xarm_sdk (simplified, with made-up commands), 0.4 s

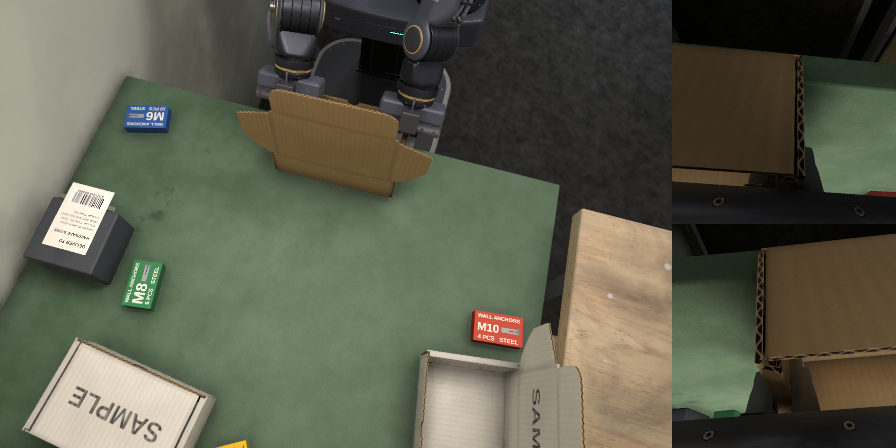R 532 -78 833, 60 1 -80, -1 100 0, 9. L 516 137 821, 59 1 -81, -1 100 0, 9. Base. Camera 961 141 1629, -34 -9 -93, -28 96 1
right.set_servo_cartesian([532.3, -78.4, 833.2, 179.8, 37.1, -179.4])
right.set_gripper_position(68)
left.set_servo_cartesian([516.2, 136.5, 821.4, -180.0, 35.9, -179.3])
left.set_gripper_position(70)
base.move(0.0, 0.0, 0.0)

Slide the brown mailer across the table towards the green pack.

right.set_servo_cartesian([532.0, -80.4, 813.0, 180.3, 37.0, -179.5])
right.set_gripper_position(65)
left.set_servo_cartesian([515.4, 134.5, 819.0, -179.8, 36.8, -179.7])
left.set_gripper_position(8)
base.move(0.2, 0.1, 0.0)
